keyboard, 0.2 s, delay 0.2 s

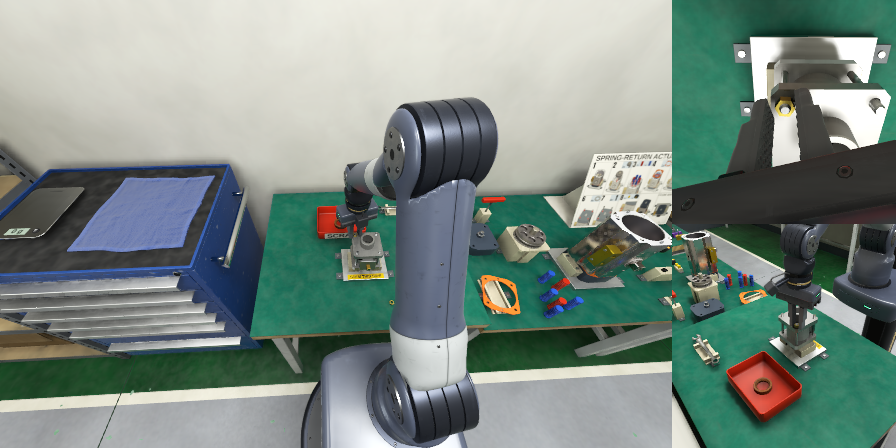R 60 612 477, 0 100 0, 94 0 34, 20. Base. Head -3 50. Camera 753, 0 77 64, 100 0 0

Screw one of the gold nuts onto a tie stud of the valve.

> a1 q24
